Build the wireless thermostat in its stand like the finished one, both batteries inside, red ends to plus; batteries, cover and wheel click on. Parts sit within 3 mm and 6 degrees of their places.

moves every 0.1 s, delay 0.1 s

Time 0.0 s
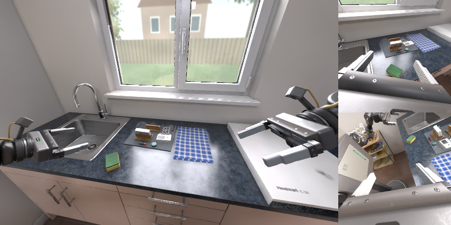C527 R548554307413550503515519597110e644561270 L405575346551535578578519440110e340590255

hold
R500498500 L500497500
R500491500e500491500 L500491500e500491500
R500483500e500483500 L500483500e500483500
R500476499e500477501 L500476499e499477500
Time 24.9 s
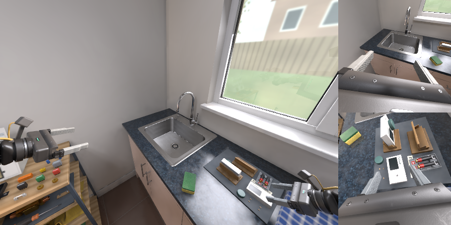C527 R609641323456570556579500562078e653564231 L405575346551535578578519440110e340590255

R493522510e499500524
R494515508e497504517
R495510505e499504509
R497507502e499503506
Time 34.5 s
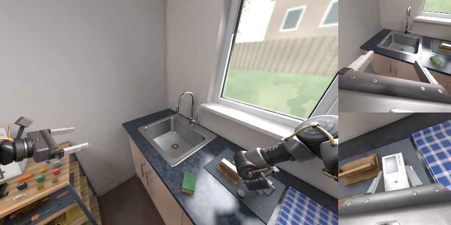C527 R617650339564569534546500411057e605551310 L405575346551535578578519440110e340590255

hold
hold
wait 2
R499502500499500501512
hold
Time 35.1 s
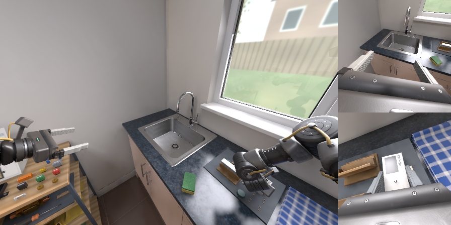C527 R617650339565568534546500411057e604552311 L405575346551535578578519440110e340590255

hold
hold
R499498499
R493486496500499501500
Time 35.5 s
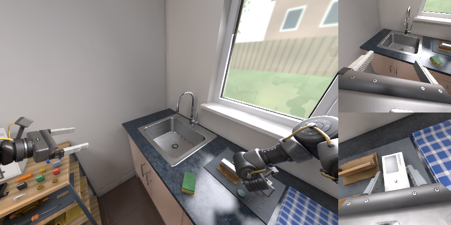C527 R617651339564569533546500411069e604551310 L405575346551535578578519440110e340590255

R487471495500498501485
R483455498500496500500e489459498
R482444504500492499500e485444494
R485442512500485499500e502444482
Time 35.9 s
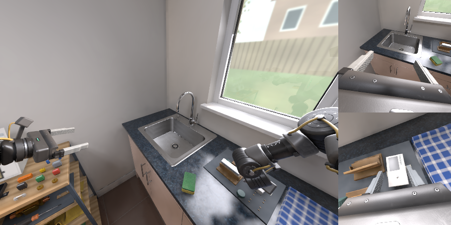C527 R611636338562570537551500414054e600535309 L405575346551535578578519440110e340590255

R488449517499478500500e524457470
R489464512500474500500e537476467
R487480503500473500500
R481494492500472501500
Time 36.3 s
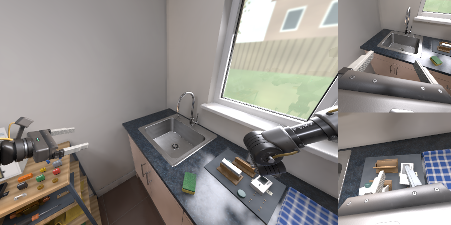C527 R605617343547569555576499435054e613523296 L405575346551535578578519440110e341590255

R475504483500473501500e540517474
R471515472500473500500e541535478
R472524467500475500500
R480526472500482500500
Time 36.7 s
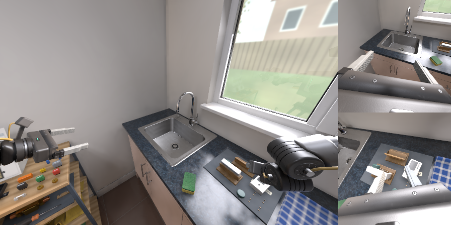C527 R596619336525570567594500465054e626530288 L405576346551535578578519440110e341590255

R486523479500488501500e517519487
R487521483500491501500e512504485
R488521485500492500500e520518477
R488525486500493500500
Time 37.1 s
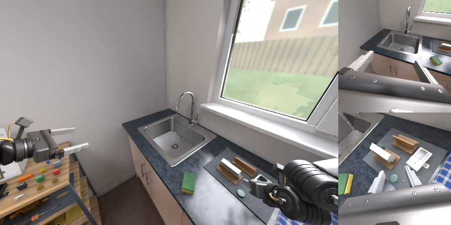C527 R587630326510569571599500487054e636542280 L405575346551535578578519440110e340590255

R492527489500494501500
R498524495
R501517500500498500500
hold
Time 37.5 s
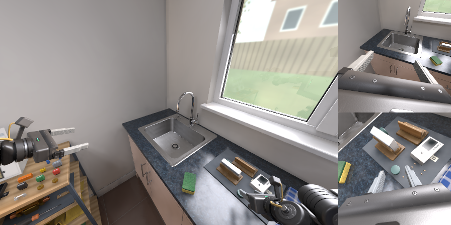C527 R584640323505570572600500494054e645564266 L404575346551535578578519440110e340590255

R497501501
hold
hold
hold
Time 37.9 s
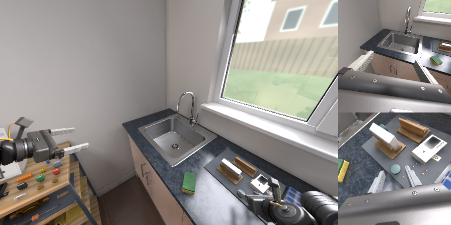C527 R585641323504570572600499495054e647566264 L405576346551535578578519440110e341590255

R501501500
R500501500
hold
R500500500
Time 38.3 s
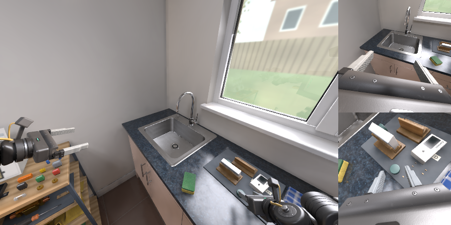C527 R585642323504570572600500495054e646566263 L405575346551535578578519440110e340590255

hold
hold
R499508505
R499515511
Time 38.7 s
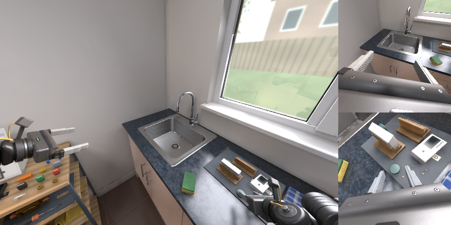C527 R585642323504569572600500495054e646568263 L405575346551535578578519440110e340590255

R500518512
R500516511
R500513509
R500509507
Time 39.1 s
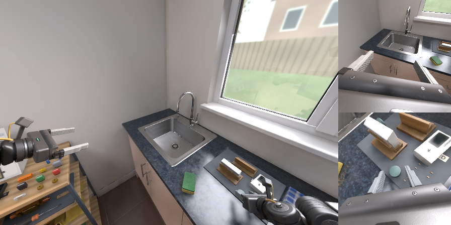C527 R585649328504570572600499495054e645574263 L405575346551535578578519440110e340590255

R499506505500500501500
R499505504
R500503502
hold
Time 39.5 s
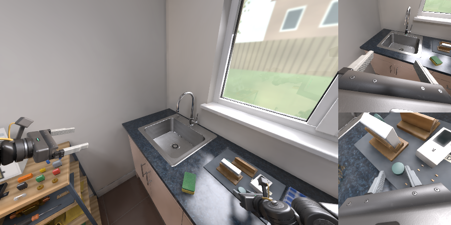C527 R585652330504570572600500494054e645576264 L405575346551535578578519440110e340590255

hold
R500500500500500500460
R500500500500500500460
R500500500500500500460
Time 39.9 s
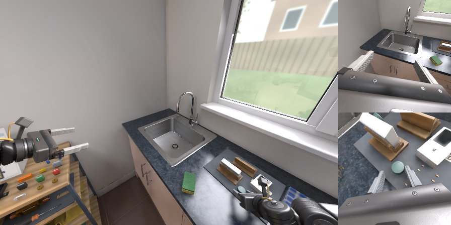C527 R585652330504570572600500495054e645576264 L405575346551535578578519440110e340590255

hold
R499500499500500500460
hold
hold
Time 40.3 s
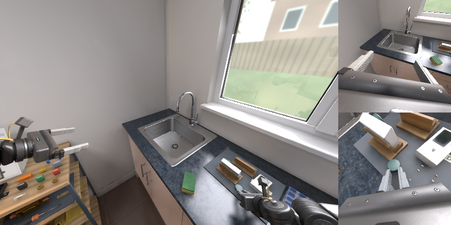C527 R585652330504570572600500494014e645576264 L405575346551535578578519440110e340590255

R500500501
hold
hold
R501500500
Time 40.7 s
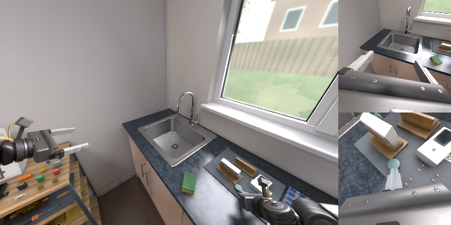C527 R585652330504570572600500494000e645576264 L405575346551535578578519440110e340590255

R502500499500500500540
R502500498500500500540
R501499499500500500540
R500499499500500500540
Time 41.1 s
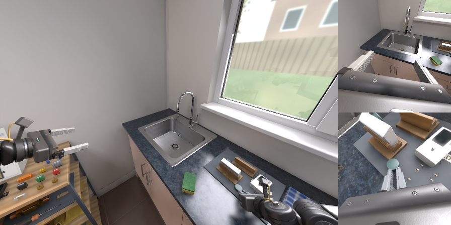C527 R585652330504570572600500494025e645576263 L405575346551535578578519440110e340590255

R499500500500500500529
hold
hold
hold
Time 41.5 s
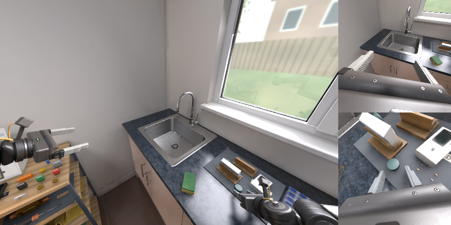C527 R585652330504570572600500494054e645576263 L405575346551535578578519440110e340590255

R500498499
R500491494
R500483489
R500481487
R500482488
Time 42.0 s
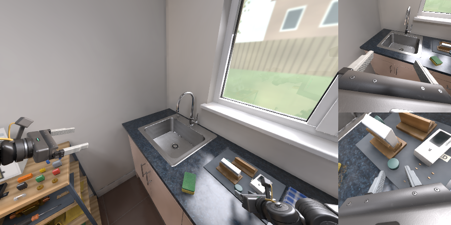C527 R585647326504570572600500494054e647572261 L405575346551535578578519440110e340590255

R500486491
R500490494
R500496496
hold
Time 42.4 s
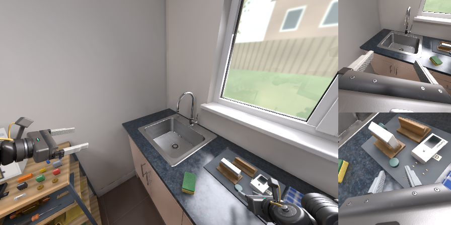C527 R585641323504569572600500494054e647567262 L405575346551535578578519440110e340590255

hold
hold
hold
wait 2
R499499501
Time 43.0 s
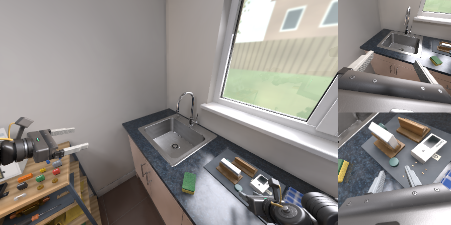C527 R585642323504570572600500494054e647567262 L405575346551535578578519440110e340590255

hold
hold
hold
hold
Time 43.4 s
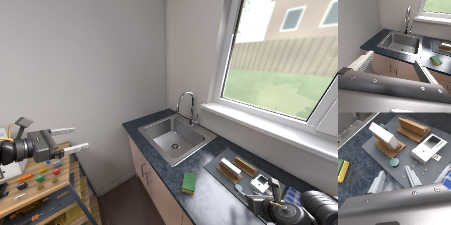C527 R584641323504570572600500494054e646567263 L405575346551535578578519440110e340590255

R501488500
R503477504
R508477522e494473513
R510484537e497489507
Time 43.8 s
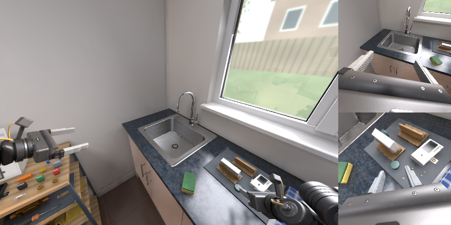C527 R586634327504569572600500495054e645558268 L405575346551535578578519441110e341590255

R507488529e496491508
R501489512e494487510
R495496492
R492504481
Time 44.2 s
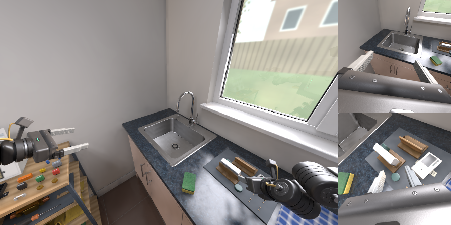C527 R586631333504570572600500494054e643554271 L405575346551535578578519440110e340590255

R494511486
R498514497
R501510502
R501504501
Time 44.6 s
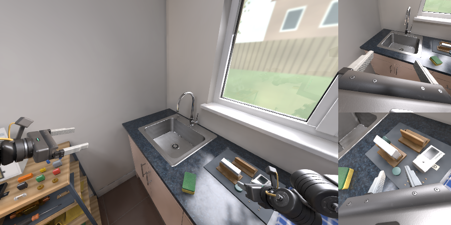C527 R585635330504570572600500494054e643559271 L405575346551535578578519440110e340590255

hold
hold
R499500500
hold
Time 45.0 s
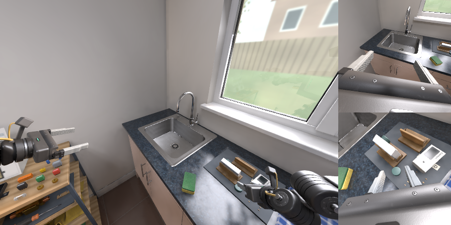C527 R585635330504570572600500494054e643559271 L405575346551535578578519440110e341590255

R500507502
R499519504
R499528507
R500529510
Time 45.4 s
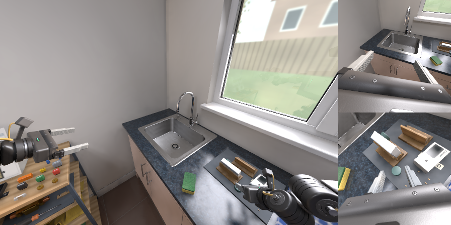C527 R585642331504570571600500494054e644567269 L405575346551535578578519440110e340590255

R500524512
R500519511
R500513508
R500507505
